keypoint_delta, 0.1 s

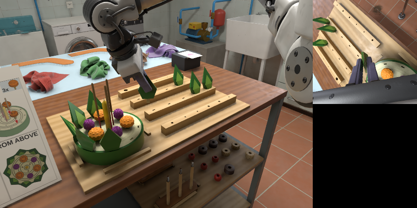R -35 256 556, 36 88 32, 6 32 -95, 11. Base. Camera 1273, -2 50 87, 100 3 0

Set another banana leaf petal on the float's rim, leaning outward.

R502500457470504507480497531 B500500500
